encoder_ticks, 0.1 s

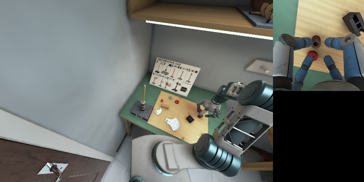R joints 89 -54 27 110 1 43 -70, 362 -385 84, -1 -1 -100, 83 55 -1, 45, tips 0 -32 158, 32 0 158, 0 32 158, -32 0 157. Torso joints 584. Base. Camera 17 162 771, 64 0 -77, 0 -100 0
3061,1437,2356,3304,2060,2533,1256,45,0,-32,158,32,0,158,0,32,158,-32,0,157,584,0,0,2048

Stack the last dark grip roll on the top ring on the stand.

3069,1451,2366,3297,2048,2526,1255,46,0,-32,158,32,0,158,0,33,158,-32,0,158,584,0,0,2048
